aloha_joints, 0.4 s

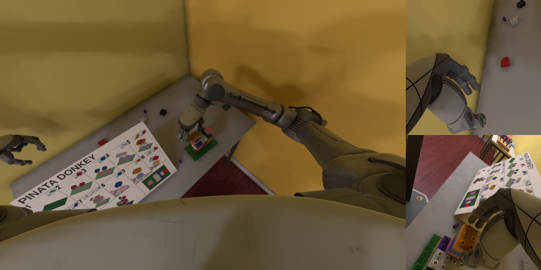R joints 45 29 -50 118 85 -85 -43, 435 16 170, -1 0 -100, -59 81 0, 51, tips 13 17 134, 26 84 135, 7 84 135, -12 47 61. L joints 38 110 -100 103 37 18 47, 389 659 161, 0 0 -100, -96 28 0, 44, tips 14 -21 134, 26 -80 135, 7 -81 135, -11 -44 71. Torso joints 790. Base. Camera 120 -2 712, 50 -4 -87, -7 -100 0
[0.658, 1.926, -1.749, 1.796, 0.648, 0.307, 0.816, 0.42, 0.014, -0.021, 0.134, 0.026, -0.080, 0.135, 0.007, -0.081, 0.135, -0.011, -0.044, 0.071, 0.779, 0.506, -0.881, 2.060, 1.480, -1.487, -0.750, 0.49, 0.013, 0.017, 0.134, 0.026, 0.084, 0.135, 0.007, 0.084, 0.135, -0.012, 0.047, 0.061, 0.790, 0.000, 0.000, 0.000]

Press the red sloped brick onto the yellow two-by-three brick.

[0.871, 1.815, -1.855, 1.722, 0.230, 0.334, 1.119, 0.42, 0.014, -0.020, 0.134, 0.026, -0.080, 0.135, 0.007, -0.081, 0.135, -0.011, -0.044, 0.071, 0.822, 0.559, -0.785, 2.016, 1.511, -1.478, -0.662, 0.57, 0.012, 0.014, 0.134, 0.026, 0.088, 0.135, 0.007, 0.089, 0.135, -0.010, 0.044, 0.070, 0.790, 0.000, 0.000, 0.000]
